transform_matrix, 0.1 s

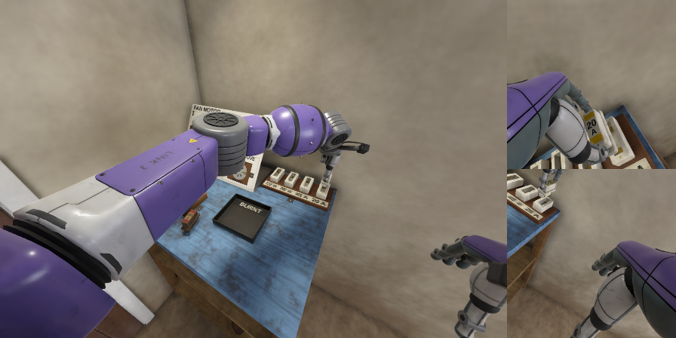R 434 -162 983, 0 0 -100, 100 0 0, 96, tips 15 -12 123, 21 106 124, 4 106 125, -13 107 122. L 731 74 933, -1 -1 -100, -100 -1 1, 33, tips 15 -14 124, 16 -78 125, 6 -45 63, -10 -43 56. Base. Head 31 35. Camera 175 46 1287, 70 43 -57, 52 -85 0
right matrix: 0.000 1.000 -0.003 0.434 1.000 0.000 -0.001 -0.162 -0.001 -0.003 -1.000 0.983; gripper: 0.096; thumb: 0.015 -0.012 0.123; index: 0.021 0.106 0.124; middle: 0.004 0.106 0.125; ring: -0.013 0.107 0.122
left matrix: 0.013 -1.000 -0.007 0.731 -1.000 -0.013 -0.006 0.074 0.006 0.007 -1.000 0.933; gripper: 0.033; thumb: 0.015 -0.014 0.124; index: 0.016 -0.078 0.125; middle: 0.006 -0.045 0.063; ring: -0.010 -0.043 0.056
base: 0.000 0.000 0.000
head: 0.547 0.603

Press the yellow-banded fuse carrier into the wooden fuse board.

right matrix: -0.001 1.000 -0.002 0.434 1.000 0.001 0.000 -0.162 0.000 -0.002 -1.000 0.983
left matrix: 0.012 -1.000 0.004 0.735 -1.000 -0.012 -0.006 0.073 0.006 -0.004 -1.000 0.916; gripper: 0.018; thumb: 0.017 -0.040 0.119; index: 0.018 -0.053 0.120
